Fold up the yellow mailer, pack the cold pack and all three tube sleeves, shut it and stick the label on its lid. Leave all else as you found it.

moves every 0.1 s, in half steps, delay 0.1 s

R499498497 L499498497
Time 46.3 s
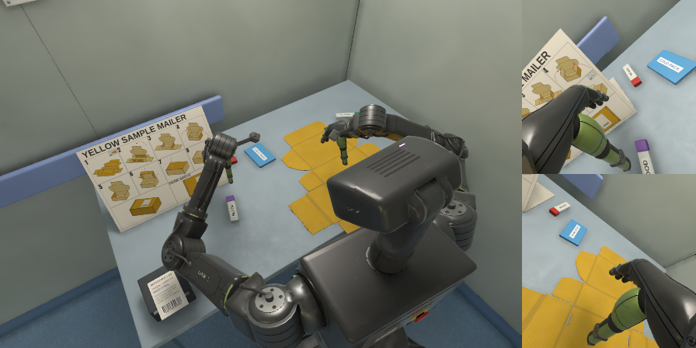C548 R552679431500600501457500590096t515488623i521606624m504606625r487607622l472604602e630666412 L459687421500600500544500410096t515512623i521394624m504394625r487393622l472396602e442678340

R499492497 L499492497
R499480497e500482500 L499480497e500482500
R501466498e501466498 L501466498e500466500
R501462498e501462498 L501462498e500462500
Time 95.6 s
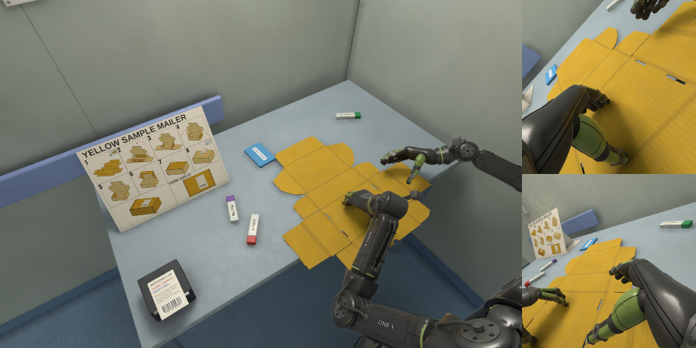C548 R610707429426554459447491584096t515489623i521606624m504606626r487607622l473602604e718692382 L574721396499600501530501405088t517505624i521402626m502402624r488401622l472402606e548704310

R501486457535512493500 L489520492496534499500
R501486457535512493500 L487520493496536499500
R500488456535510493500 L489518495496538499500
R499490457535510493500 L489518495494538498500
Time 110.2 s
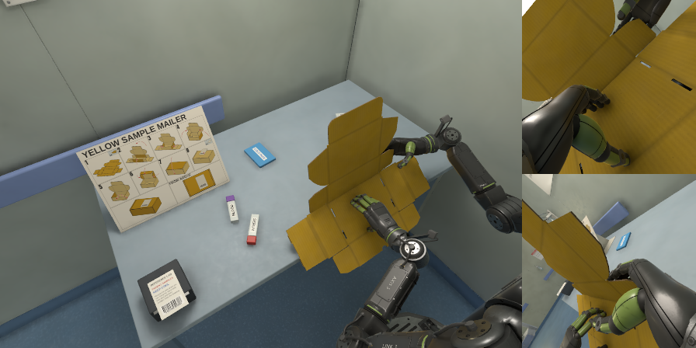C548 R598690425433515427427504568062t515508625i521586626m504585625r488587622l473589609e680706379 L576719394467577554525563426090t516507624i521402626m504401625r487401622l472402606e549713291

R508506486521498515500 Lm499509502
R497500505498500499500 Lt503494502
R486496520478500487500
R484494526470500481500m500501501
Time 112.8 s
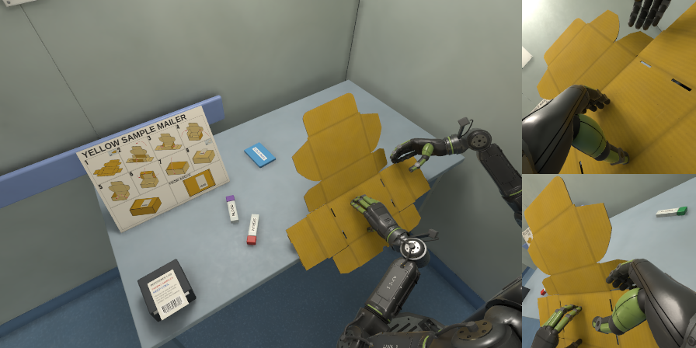C548 R609692425425542450452518586062t515508625i521585625m504585625r488587622l473589609e699705378 L576719393468579553527561425087t515504625i521402626m504402625r487401622l472402606e550713291

R493504507
hold
R498502503 L490518507t500494501m501502501
hold
Lt500495500
R493504510495504497500 Lm501501501
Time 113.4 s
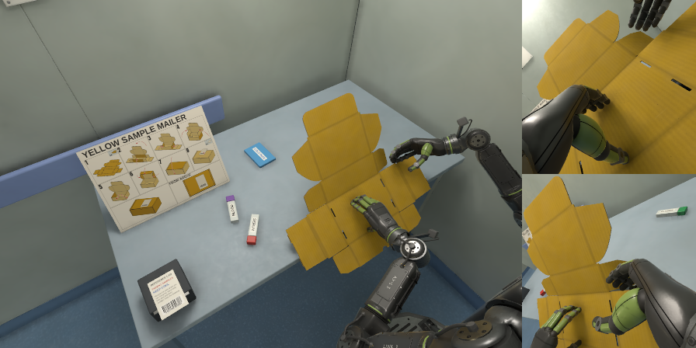C548 R608692426425542450452518586062t515508625i521585625m504585625r488587622l473589609e698705378 L576719393468579553527561425087t515504625i521402626m504402625r487401622l472402606e550713291

R485508524485510490500
R480512535480514486500
R479514537482514487500
R476520534486508492500
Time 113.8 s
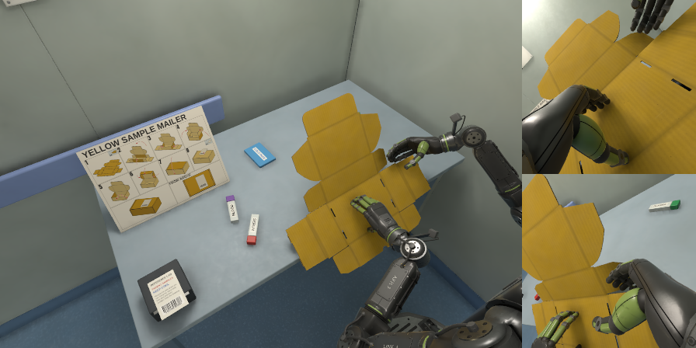C548 R606694431424543451461530587062t515508625i521585625m504585625r488587622l473589609e695702382 L576719393468579553527561425088t515505624i521402626m504402626r487401622l472402606e550713291

R471524534491502496500 Lt500495502m501500501
R465526532490496497500
R459524527485492497500 Lm501500500
R453520518481490496500 Lt500495501m501499500
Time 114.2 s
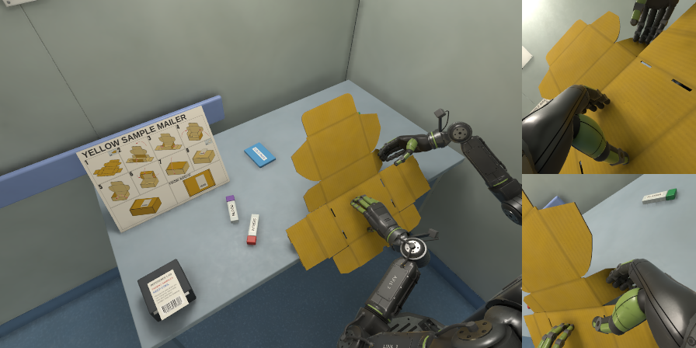C548 R600699437425540447461539584062t515508625i521585625m504585625r488587622l473589609e686699387 L576719393468579553527561425087t515504625i521402626m504403626r487401622l472402606e550713291

R450514508479490495500
R453510501478488497500
R456504496476482500500 Lm501499500
R468500497480484500500i501502500 Lt500496500
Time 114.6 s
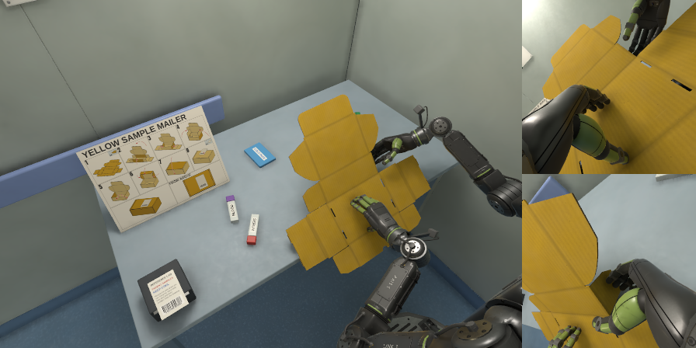C548 R591701438432532434455553572061t515508625i521585625m504585625r488587622l473589609e675693392 L576719393468579552527560425087t515504625i521402626m504402625r487401622l472402606e550713292

R484500498490492500500 Lm501498500
Lm501498501
hold
R497500500
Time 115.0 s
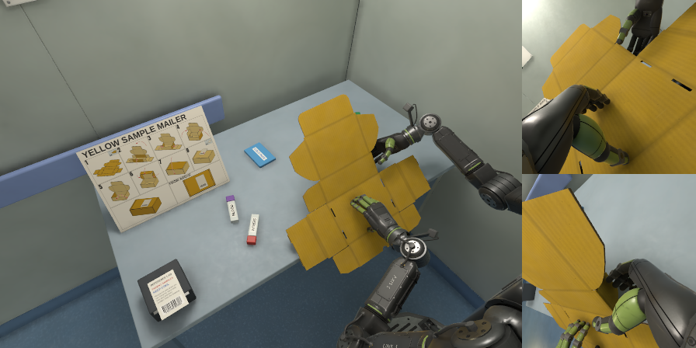C548 R588701437435527429451557566063t515508625i521587625m504585625r488587622l473589609e672691393 L576719393468579553527561425088t515505624i521402626m504402625r487401622l472402606e550713291

R498502503497504498500i500499500 L490518507496500499500m501498501
R497508508493510493500 L489518509487500493500
R499512512491514489500 L489516509486502492500m501498501
R498512513491514489500
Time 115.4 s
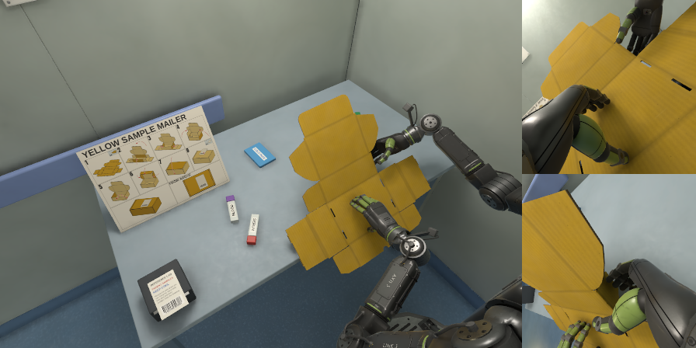C548 R588702437433527431456561566063t515508625i521587625m504585625r488587622l473589609e673692393 L576719393471583548529556422087t515504624i521402626m504402625r487401622l472402606e550713293

R498514513491514489500i499498500 L490518507492500497500
R498518513491514489500 L490518510486500495500t499497501m501497501
R501520513501508496500 L489518512481500492500
R500514510517496504500 L487518511478500489500e491488523
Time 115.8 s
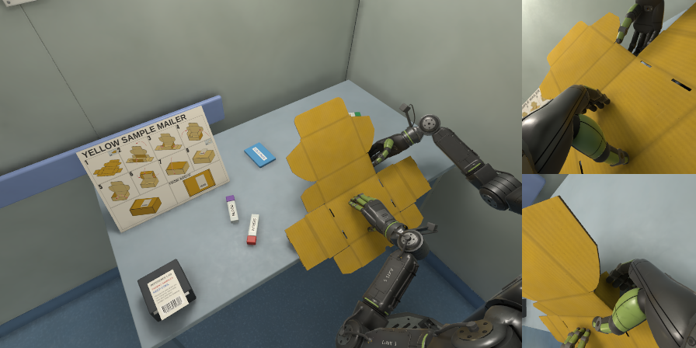C548 R588705440428529437468568566062t515508625i520586625m504585625r488587622l473588609e673692393 L576719394475587542531548418087t515505624i521402626m504402625r487401622l472402606e550711297

R503508507528490513500 L489520509478500489500
R505506503530488516500 L489520509479500488500
R507508500529488518500 L490522507479502488500m501495501
R507508500529488518500i501500500 L490522507477502488500t499496501
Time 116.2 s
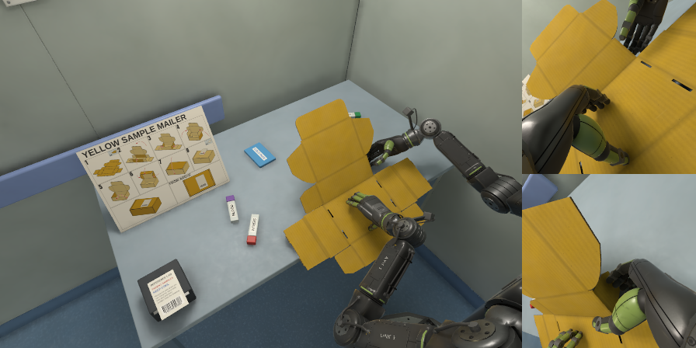C548 R590707441430534437457550575062t515508625i520585625m504585625r488587622l473588609e675695390 L575719395483594529535533412088t515505624i521402626m504403625r487401622l472402606e549709302

R506508502522490513500 L491522506480500490500
Lm500495501
R499502502502500501500 Lm500494500
hold
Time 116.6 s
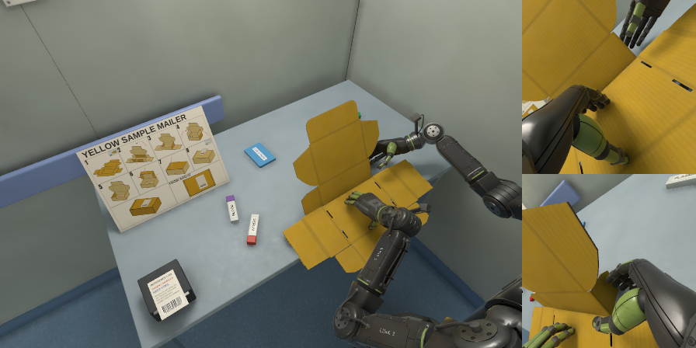C548 R591708441431537438449537578062t515508625i521585625m504585625r488587622l473588609e676697389 L575720395488597521536524410088t515505625i521402626m504403625r487401622l472402606e549708304

hold
Lt498496500m500493500
hold
R498498499 Lm500493501
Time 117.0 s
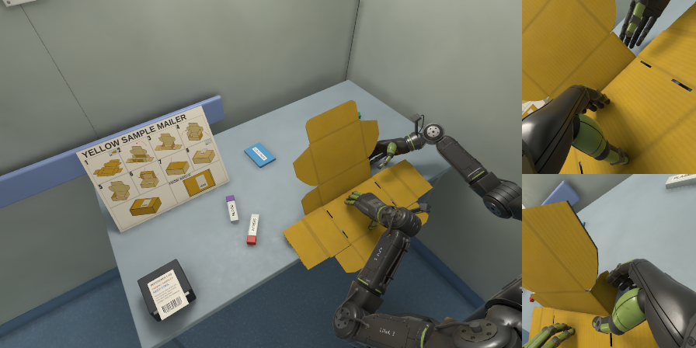C548 R591708441431537438450537578062t515508625i521585625m504585625r488587622l473588609e676697389 L575720395488597521536524410088t515505624i521402626m504402625r487401622l472402606e549708305

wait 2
L493520503
Lm501493501
R499502502502498501500 L493520503494500498500m501492501
R503506500513494507500 L492522504487500493500
